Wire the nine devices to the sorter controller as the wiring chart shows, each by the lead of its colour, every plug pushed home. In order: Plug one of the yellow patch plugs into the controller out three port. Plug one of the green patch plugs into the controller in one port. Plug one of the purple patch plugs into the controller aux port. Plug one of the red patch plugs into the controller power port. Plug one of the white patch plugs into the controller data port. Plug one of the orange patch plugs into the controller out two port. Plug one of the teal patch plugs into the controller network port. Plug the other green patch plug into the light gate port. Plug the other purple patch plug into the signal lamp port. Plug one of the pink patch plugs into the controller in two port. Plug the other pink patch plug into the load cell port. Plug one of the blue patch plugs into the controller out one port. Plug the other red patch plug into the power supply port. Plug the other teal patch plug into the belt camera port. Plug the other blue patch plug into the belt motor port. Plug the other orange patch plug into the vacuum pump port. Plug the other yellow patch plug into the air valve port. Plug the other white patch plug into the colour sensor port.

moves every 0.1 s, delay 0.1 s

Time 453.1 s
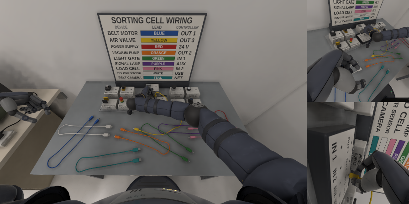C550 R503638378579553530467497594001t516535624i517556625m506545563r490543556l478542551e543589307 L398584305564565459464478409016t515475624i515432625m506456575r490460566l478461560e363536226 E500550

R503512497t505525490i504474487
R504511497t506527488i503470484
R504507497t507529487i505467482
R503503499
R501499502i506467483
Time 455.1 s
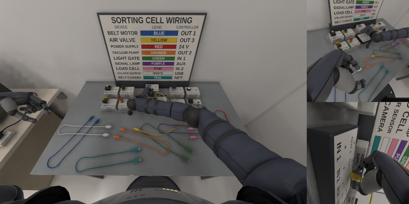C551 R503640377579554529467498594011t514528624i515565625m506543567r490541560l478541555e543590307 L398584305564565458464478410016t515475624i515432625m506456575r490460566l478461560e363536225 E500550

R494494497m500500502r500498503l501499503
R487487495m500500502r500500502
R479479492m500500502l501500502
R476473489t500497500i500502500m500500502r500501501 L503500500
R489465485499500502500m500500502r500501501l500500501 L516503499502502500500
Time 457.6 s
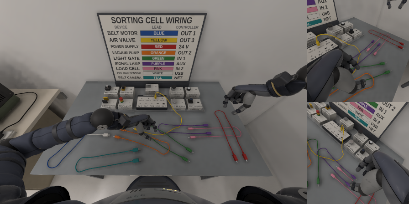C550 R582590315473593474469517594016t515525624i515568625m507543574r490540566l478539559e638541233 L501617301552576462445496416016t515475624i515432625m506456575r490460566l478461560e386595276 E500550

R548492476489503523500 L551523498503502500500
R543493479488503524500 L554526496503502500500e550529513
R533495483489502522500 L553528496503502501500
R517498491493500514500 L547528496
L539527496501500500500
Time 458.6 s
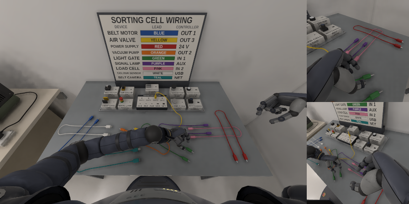C551 R604584302436565460465522591016t515525624i515568625m507543574r490540566l478539559e636534223 L542642297549579464441500419016t515475624i515432625m506456575r490460566l478461560e425618282 E500550

hold
hold
hold
L504509497
L508517494499500499500
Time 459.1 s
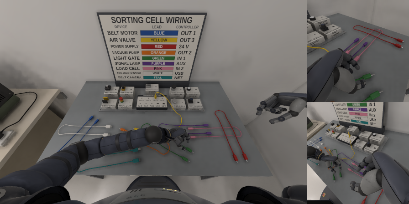C551 R603584302436565460465522591016t515525624i515568625m507543574r490540566l478539559e636534223 L542643297550579464441500419016t515475624i515432625m506456575r490460566l478461560e425618281 E500550

L509517493
L507513495
L505509497
L502505499
L501502499t499500500
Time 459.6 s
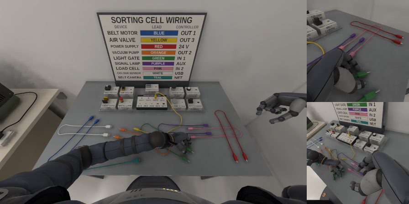C551 R603584302436565460465522591016t515525624i515568625m507543574r490540566l478539559e636534223 L546650294550578463441500419016t516475624i515432625m506456575r490460566l478461560e428621278 E500550

Lt499495500i500503500
Lt499494500
Li500504500
Lt499494499i500504500
Li500504500
Lt499495500i500504500
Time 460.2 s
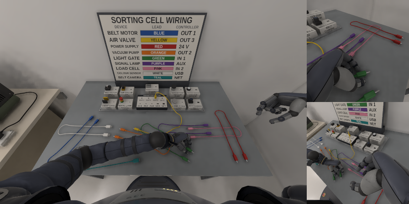C551 R603584302435565460465522591016t515525624i515568625m507543574r490540566l478539559e636534223 L546650294550578463441500419009t517470625i516435625m506456575r490460566l478461560e428621277 E500550

Lt499497500i500504500
Lt499497500i500505500
Lt499496500i500505500
Lt499496500i501505500
Lt499498499i500503499
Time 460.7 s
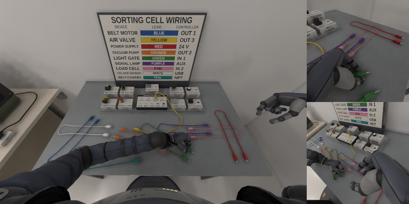C551 R603584302436565460465522591016t515525624i515568625m507543574r490540566l478539559e636534223 L547650294550578464441500419003t516466625i516440626m506456575r490460566l478461560e428621277 E500550

Lt499492497i501508497m500500498r500500498l501500499
Lt500487495i502514495m500500497r500500497l501500497
Lt500484494i502515494
Lm500500497r500500497
Li503515495m500500497r500500497l501500497
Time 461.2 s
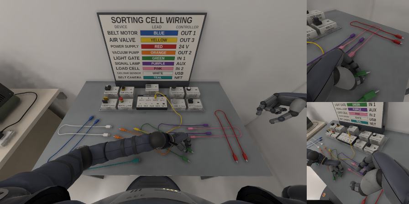C551 R603584302435565460465522591016t515525624i515568625m507543574r490540566l478539559e636534223 L547650294550578464441500419000t516464624i516442625m506456572r490460564l479461557e428621277 E500550

Lm500500497
Lm500500497r500500497
Li502515494m500500497r500500497l500500498
L499500500
L498492501m500500497r499499497l500499498
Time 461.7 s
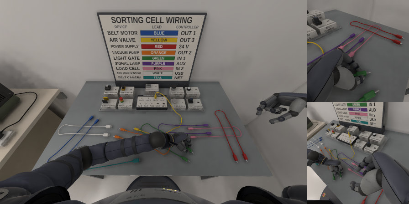C551 R603584302436565460465522591016t515525624i515568625m507543574r490540566l478539559e636534223 L547650294550578463441500419000t516464624i517441626m506456568r491460560l479461554e428621277 E500550

L497481503t500488496i501513495m500500497e498493509
L494470507501500500500t501493498i501508497e495489515
L489464512502500502500t501495499i500507498m500499498r500498499l500499499
L481461520506500508500t501494499i501508498
L475460526511500514500t501491497i501509497
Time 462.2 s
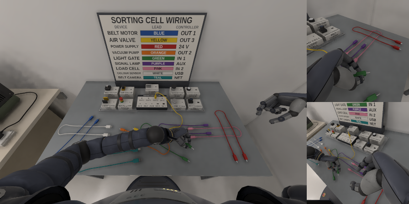C551 R603584302435565460465522591016t515525624i515568625m507543574r490540566l478539559e636534223 L544638297549580465442501419001t516464624i516441625m506456564r490459557l479460552e426617283 E500550

L472464530515500517500t501489496i502511496l500499500
L469470532516501519500t501487496i502512496
L467475534516500520500t501486495i502514495m500500499
L467480535516500520500t501485495i502515494r500499499e494464526
L467485536517500520500
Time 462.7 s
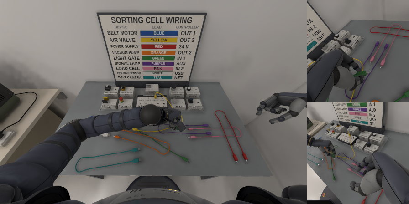C551 R603584302435565460465522591016t515525624i515568625m507543574r490540566l478539559e636534223 L527621315522597489441504419001t516464624i516441625m506455563r490458557l478458551e424601299 E500550

L466487536517500520500
L465490536516500520500t501490497i502510497l500500499
L465493537516500520500t501494498i501506498
L465497537517500520500m500500501r499500500l501500500
L464500538517500520500r499500501e487480504
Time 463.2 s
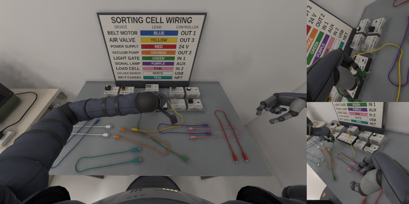C551 R603584302435565460465522591016t515525624i515568625m507543574r490540566l478539559e636534223 L507615336484597521439507421001t516464624i516441625m507455563r490457556l478458551e419585308 E500550

L463503538516500519500l501500501e487482502
L463507538516500519500
L466513536517500519500t500493498i501508498
L470520532516500518500
L480529520511500513500t500491497i501509497
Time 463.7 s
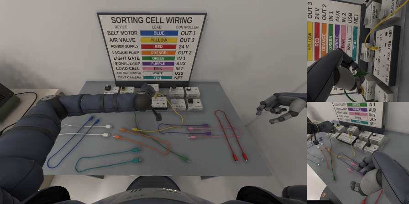C551 R603584302435565460465522591016t515525624i515568625m507543574r490540566l478539559e636534223 L486617358452573548436509424002t517465624i516441625m507455563r489457557l479458552e413578308 E500550

L491536509506500507500t500490497i502511496r500500499e504514496
L498534502503500503500t500488496i502512495e505513497
L500526500t500493498i501507498m500500499l500500499
L500514499i501506498m500501500
Ll500501500
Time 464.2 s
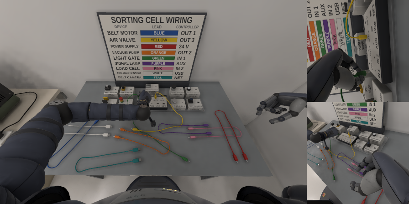C551 R603584302436565460465522591016t515525624i515568625m507543574r490540566l478539559e636534223 L480632365443560556435509424001t516465624i516442625m507455563r490457556l478458551e414584306 E500550

Lt500494498i501507498m500500501r500500501
hold
L500500500
L502502501498500504500
L503504501497500507500
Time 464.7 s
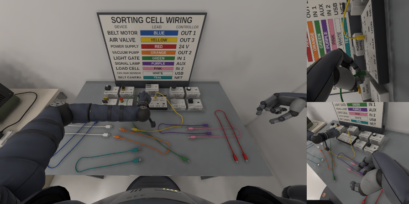C551 R603584302435565460465522591016t515525624i515568625m507543574r490540566l478539559e636534223 L480634365443560556435509424002t516465624i516441625m507455564r490457557l478459551e414585306 E500550

L502504501498500505500
L500505500
L499505499
L499504499
hold
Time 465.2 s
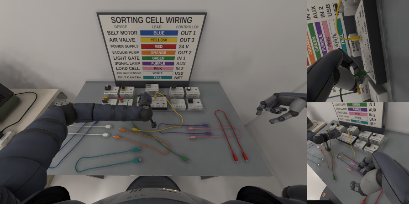C551 R603584302435565460465522591016t515525624i515568625m507543574r490540566l478539559e636534223 L480636365439558554435502424002t516465624i516441625m507455564r490457557l478459551e417585307 E500550

hold
hold
L500500501t501490497i502511496l501500501
Lt501486496i502514495
L499504500i502515495m500500499r500500499l500499500
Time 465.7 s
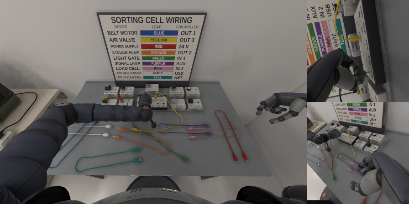C551 R603584302435565460465522591016t515525624i515568625m507543574r490540566l478539559e636534223 L480636365439558554435502424002t516465624i516441625m507455564r490457557l478459551e417585307 E500550

L499507499
L498509499t502485495i503516494l500499499
R500500500 L498510499t503482493i504520492
L497511498t503479491i504523490
L497512498t505476490i504525488
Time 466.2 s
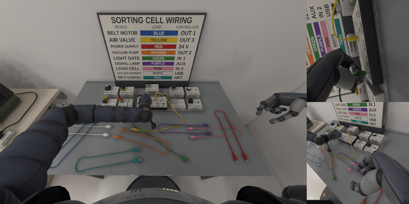C550 R603584302435565460465522591016t515525624i515568625m507543574r490540566l478539559e636534223 L480639365439557555435503424000t514463624i516441625m507455563r490457556l478458551e417587306 E500550

L496511498t506474489i503529486
L496507498t507472487i503532483
L498502500i505531484
L499498501t509472487
L500498501499500500500
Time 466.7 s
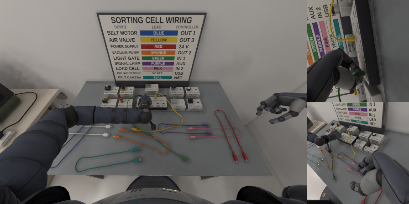C550 R603584302435565460465522591016t515525624i515568625m507543574r490540566l478539559e636534223 L480640365439558555434503425000t513463624i516441625m507455563r490457556l478458551e417587306 E500550

Le501495502
Lt506477491i504523490
Lt505486495i502516494m500499499r500499499l500500499
Lt504490497i501511497
Lt502496499i501504499m499500500r500500499l501500500
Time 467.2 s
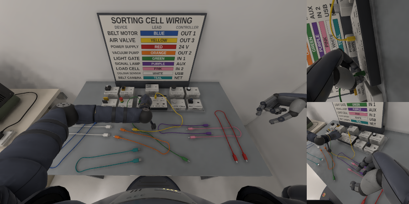C551 R604585302435565460465522591016t515525624i515568625m507543574r490540566l478539559e636534223 L480640365439558554434502425001t515464624i516441625m507455562r490456556l478458550e418586306 E500550

Lt500501500i501500500m500501501r500501501l500500501
Lt500502500i500498500
Lt500503499i500497499
Lt500503499i499496499
Lt500505500i499495500m500499503r500501504l501501503
Li499497501m500501504
L500499499m500501508r500501503l501501504
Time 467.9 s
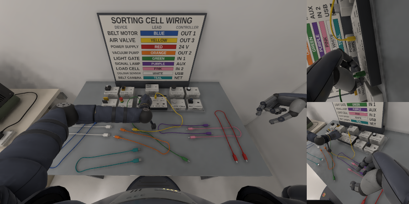C551 R604585302435565460465522591016t515525624i515568625m507543574r490540566l478539559e636534223 L480640365439558554434502425008t515468623i516436625m507455563r490458557l478458552e418586306 E500550

L503495496m500500505r500502504l501503504
L508489492m499500504r500502504
L515481487i500500499m499500502l501501504
L520473483t501503500i500497499m500500502r500500502
L525466482499499498500t501504500m500500502r500500502
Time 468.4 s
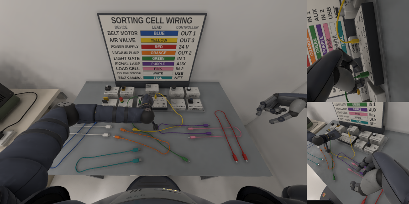C551 R604585302436565460465522591016t515525624i515568625m507543574r490540566l478539559e636534223 L484635361440558555434503425011t515471624i515435626m506456571r490460564l479462558e419586307 E500550

L529464483498498495500t500503500m500500502e521492510
L532471485495495488500m500500502r500500501e522497508
L534481487493492480500e522505503
L535489488492491477500
L535494489492492477500
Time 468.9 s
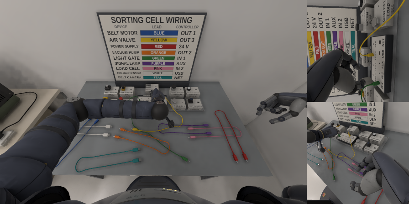C551 R604584302435565460465522591016t515525624i515568625m507543574r490540566l478539559e636534223 L500620352448572546441509420016t515475624i515432625m506456574r490460566l479461559e430584311 E500550

L534497488492492477500
L534499488492492477500
L534501489492491477500
L535503489492491476500e518517490
L535505489492492476500
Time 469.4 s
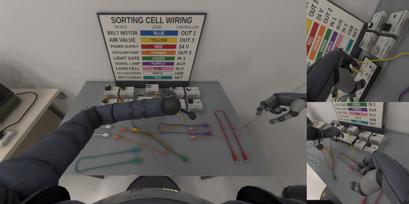C551 R604584302436565460465522591016t515525624i515568625m507543574r490540566l478539559e636534223 L521619345480594526461517409016t515475624i515432625m506456574r490460566l479461559e441594307 E500550

L535506489492492477500
L535508488492492477500
L535510488493492477500e515520483
L536513488493491477500e511510491
L538514488492491476500e508502498
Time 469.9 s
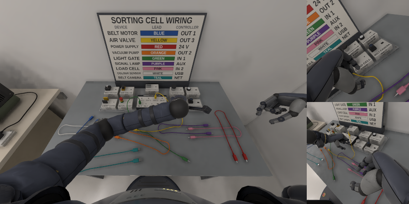C551 R604585302436565460465522591016t515525624i515568625m507543574r490540566l478539559e636534223 L542623337520597510483514402016t515475624i515432625m506456574r490460566l479461559e451605299 E500550

L539518488492492476500e508499499
L540522488492492477500e511499499
L539524488494494482500e517495501
L536526490496496489500e521492502
L527525493498498495500e521496498
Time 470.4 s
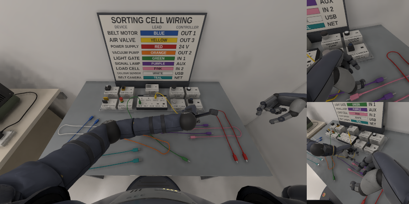C551 R604585302436565460465522591016t515525624i515568625m507543574r490540566l478539559e636534223 L565633330557582503502502400016t515475624i515432625m506456574r490460566l479461559e458604298 E500550

L517522496e516502494
L508513499
hold
hold
L499500500
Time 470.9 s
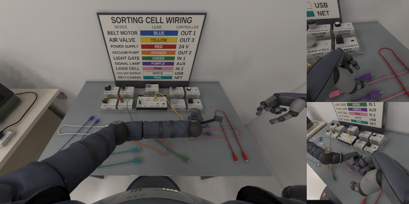C551 R604584302436565460465522591016t515525624i515568625m507543574r490540566l478539559e636534223 L574642328561579502504500400016t515475624i515432625m506456574r490460566l479461559e465604296 E500550

L501502500
L505509501501502499500
L510516501501503498500
L511517501500502498500
L509513500500501499500
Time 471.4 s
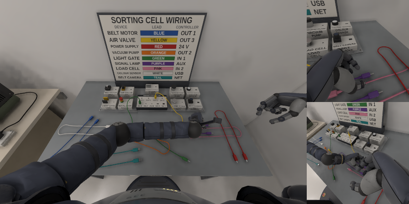C551 R604584302436565460465522591016t515525624i515568625m507543574r490540566l478539559e636534223 L576646329562579501501501400016t515475624i515432625m506456574r490460566l479461559e467605295 E500550

L505508500
L502505500
L501502500
hold
hold
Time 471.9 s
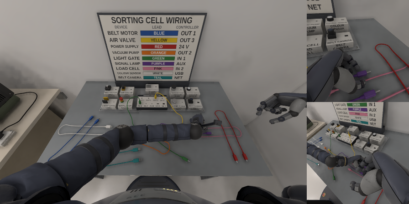C550 R604584302436565460465522591016t515525624i515568625m507543574r490540566l478539559e636534223 L579650329563578501500501400015t516474624i515432625m506456574r490460566l479461559e470605293 E500550

Lt500497500i500503500
Li500504500
L500502500t500496500
Li500504500
Lt499497500i500504500
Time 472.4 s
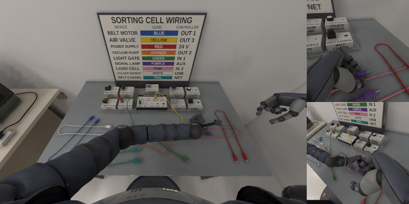C550 R604584302436565460465522591016t515525624i515568625m507543574r490540566l478539559e636534223 L579650329563578501500500400012t516472624i515434625m506456574r490460566l479461559e470605293 E500550

Lt499497500i500504500
Lt499496500i500505500
Li500505500
Lt498496500i500505500
Lt499496500i501506500
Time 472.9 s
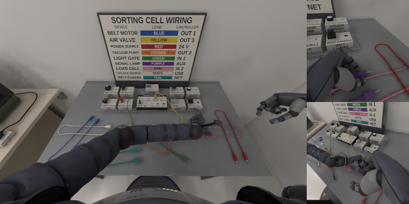C550 R604584302436565460465522591016t515525624i515568625m507543574r490540566l478539559e636534223 L580650329563578501500501400006t516469624i516439626m506456574r490460566l479461559e470605293 E500550

Lt499496500i501506500
Lt499499499i500503499
Lt499492498i501509497m500500499l500500499
Lt500485495i502515494m500500497r500500497l500500498
Lt500481494i503518493l501500497
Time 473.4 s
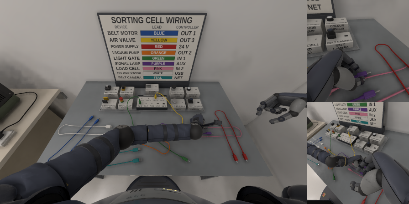C551 R604584302436565460465522591016t515525624i515568625m507543574r490540566l478539559e636534223 L580650329563578501500501400003t516468624i516443626m506456574r490460566l479461559e470605293 E500550

Lm500500497r500500497
Lm500500497r500500497l501499497
Lm500500497r500500497
Lm500500497l500500498
L499500501m500500497r500500497l500500498
L499492501e498495506
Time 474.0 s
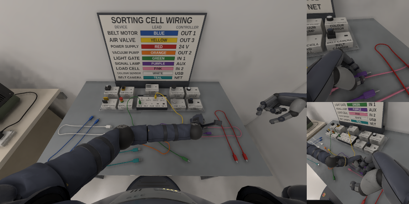C550 R604584302436565460465522591016t515525624i515568625m507543574r490540566l478539559e636534223 L580650329563578501500500400002t516466624i516444626m507456568r490460560l479460555e470606293 E500550

L497481502t500485496i503515495m500500497r500499497l500499498e496491510
L492470504500500501500t500490497i502510497m500500497l500499498
L485463507500501504500t500491498i501509497
L477459511502502511500i501510496m500499498r499498499l500499499
L470459515503503519500t501489497i502512496e490465527
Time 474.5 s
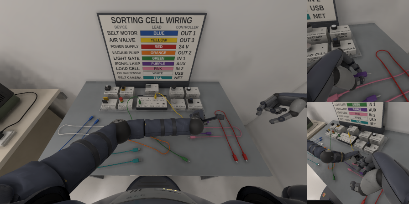C551 R604585302435565460465522591016t515525624i515568625m507543574r490540566l478539559e636534223 L576638331560580501500501400002t515466625i516443626m507456564r490460557l479459552e466601298 E500550

L466464517504504524500t501486496i502513496e492458528
L464470518504505525500t501484495i502514495r500499499e492451528
L462476518504505526500t502483495i502516494e493453523
L461480519504505526500t502482494i503518493e494460516
L461484519504504526500
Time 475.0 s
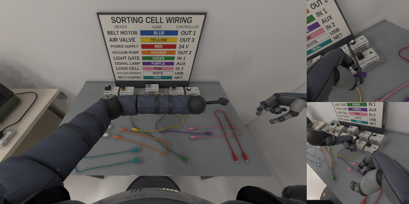C551 R604584302435565460465522591016t515525624i515568625m507543574r490540566l478539559e636534223 L556621340523597505491507401002t514466625i516444626m507455563r490458556l478459551e461579312 E500550

L461487519504504526500r500499500
L460491519504505526500e494483505
L459494520504505525500t502485495i503515494e493483505
L459497520504504525500t502490497i502510496m500500499e493484504
L458498520504504525500t501491497i501509497m500501500e492493502
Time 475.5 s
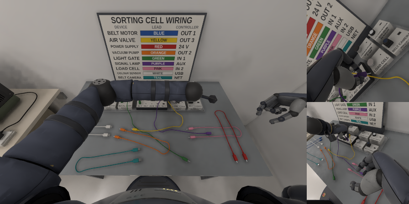C551 R604584302435565460465522591016t515525624i515568625m507543574r490540566l478539559e636534223 L532615351476596513478508403002t515466625i516444626m507455563r490457556l478459551e457565317 E500550

L458502519504504525500i501509497e492503501
L458507519504504525500m500500501r500501501e490510500
L460513519504504525500i502511497e492512499
L464519517504504524500i502510497m500500501l500500501e494510498
L477529510503504517500e499517496
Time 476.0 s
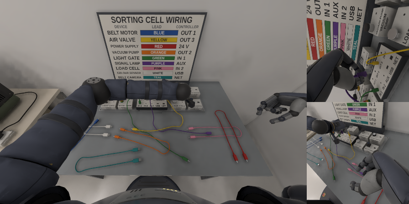C551 R604584302435565460465522591016t515525624i515568625m507543574r490540566l478539559e636534223 L508616363436573524468503405002t515466624i516443626m507455563r490458557l478459551e452567317 E500550

L490536504502502510500e503528492
L497534501e504530491
L500525500e502526491
L500514499
L499505499501501500500
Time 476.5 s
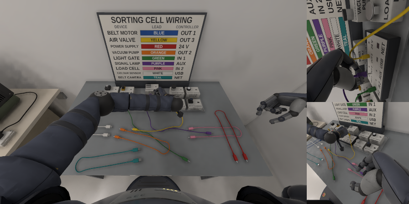C551 R603584302435565460465522591016t515525624i515568625m507543574r490540566l478539559e636534223 L501632366425560528465499406002t515467625i517443626m507456564r490458557l478459552e452580313 E500550

L499500500
hold
hold
L500502499505500497500
L500504499509500495500
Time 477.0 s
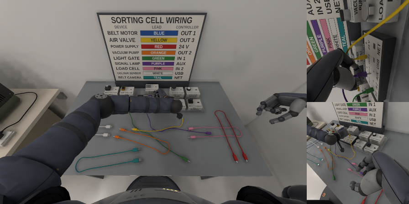C551 R604585302435565460465522591016t515525624i515568625m507543574r490540566l478539559e636534223 L501633366425560529464500407002t515467625i517443626m507456564r490458557l478459552e452581313 E500550

L499505499507500497500
L499504499
L500504500
L500504500
hold
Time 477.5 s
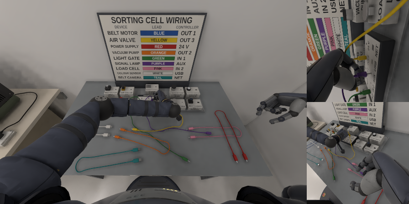C551 R604585302435565460465522591016t515525624i515568625m507543574r490540566l478539559e636534223 L501636366428560534465511407002t515467625i517443626m507456564r490458557l478459552e451583312 E500550

hold
hold
Lt502487496i502513495
L500501499t502484495i502517493
L499504499t502483495m500500499r500499499l501500499
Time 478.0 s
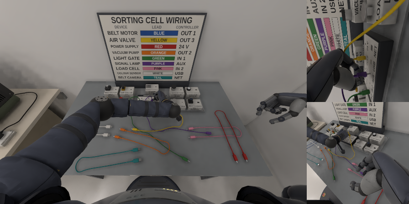C551 R604585302435565460465522591016t515525624i515568625m507543574r490540566l478539559e636534223 L501636366428560534464510407002t515466624i517443626m507456564r490458557l478459552e451584312 E500550

L499507499
L498510498t502482494i503518493
L498511498t503479492i504521491
L498512498t504476491i505525489
L498512498t507474490i506529486m500499499
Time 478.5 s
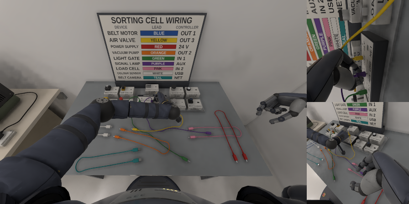C550 R604585302435565460465522591016t515525624i515568625m507543574r490540566l478539559e636534223 L501639365428560535464511407001t512465624i516443626m507455563r490457556l479459551e452585311 E500550

L497509498t506472488i506531484e498510496
L497506497t507469486i507535482e496510495
L498502499
L499499502
L499499502i507536481
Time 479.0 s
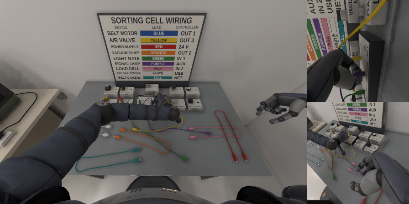C551 R604585302435565460465522591016t515525624i515568625m507543574r490540566l478539559e636534223 L501640365428560535464511407000t511463624i516442627m507454562r490457556l479459551e451588310 E500550

hold
L499499500t507468485
hold
L499500500l500499500
Lt505477490i504526488m500501503r500501501l500500501
Lt504494497i501507496r499500504l500501503
Lt503506500i499494499m500503508r500502505l500502505
